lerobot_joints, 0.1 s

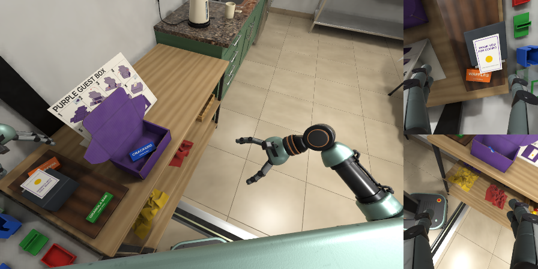R joints -11 45 124 80 -76 18, 405 -183 983, 14 67 -73, 98 1 20, 126, tips 0 -74 145, 12 73 147, -12 73 147. L joints 21 55 87 55 -108 -50, 491 552 1011, 1 -2 -100, -67 74 -3, 126, tips 0 76 145, 12 -75 146, -12 -75 146. Torso joints 780. Base. Head -7 54. Camera 151 14 1532, 57 -8 -82, -12 -99 2
{"right_j1.pos": -10.8, "right_j2.pos": 44.5, "right_j3.pos": 123.9, "right_j4.pos": 80.3, "right_j5.pos": -76.3, "right_j6.pos": 18.3, "right_grip.pos": 100, "right_thumb_x.pos": 0.0, "right_thumb_y.pos": -74.0, "right_thumb_z.pos": 145.5, "right_index_x.pos": 11.5, "right_index_y.pos": 72.8, "right_index_z.pos": 146.6, "right_middle_x.pos": -11.5, "right_middle_y.pos": 72.8, "right_middle_z.pos": 146.6, "left_j1.pos": 21.3, "left_j2.pos": 55.3, "left_j3.pos": 87.2, "left_j4.pos": 55.0, "left_j5.pos": -108.0, "left_j6.pos": -50.0, "left_grip.pos": 100, "left_thumb_x.pos": 0.0, "left_thumb_y.pos": 75.8, "left_thumb_z.pos": 145.1, "left_index_x.pos": 11.5, "left_index_y.pos": -74.7, "left_index_z.pos": 146.1, "left_middle_x.pos": -11.5, "left_middle_y.pos": -74.9, "left_middle_z.pos": 146.1, "t1.pos": 779.9, "forward.pos": 0.0, "left.pos": 0.0, "turn_left.pos": 0.0, "pan.pos": -7.0, "tilt.pos": 54.0}

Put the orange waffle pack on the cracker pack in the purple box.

{"right_j1.pos": -10.8, "right_j2.pos": 44.6, "right_j3.pos": 124.0, "right_j4.pos": 80.3, "right_j5.pos": -76.3, "right_j6.pos": 18.4, "right_grip.pos": 100, "right_thumb_x.pos": 0.0, "right_thumb_y.pos": -74.0, "right_thumb_z.pos": 145.5, "right_index_x.pos": 11.5, "right_index_y.pos": 73.4, "right_index_z.pos": 147.0, "right_middle_x.pos": -11.5, "right_middle_y.pos": 73.3, "right_middle_z.pos": 146.6, "left_j1.pos": 23.2, "left_j2.pos": 52.2, "left_j3.pos": 77.6, "left_j4.pos": 46.6, "left_j5.pos": -101.5, "left_j6.pos": -59.2, "left_grip.pos": 100, "left_thumb_x.pos": 0.0, "left_thumb_y.pos": 75.7, "left_thumb_z.pos": 145.2, "left_index_x.pos": 11.5, "left_index_y.pos": -75.0, "left_index_z.pos": 146.6, "left_middle_x.pos": -11.5, "left_middle_y.pos": -75.3, "left_middle_z.pos": 146.6, "t1.pos": 779.9, "forward.pos": 0.0, "left.pos": 0.0, "turn_left.pos": 0.0, "pan.pos": -7.0, "tilt.pos": 54.0}
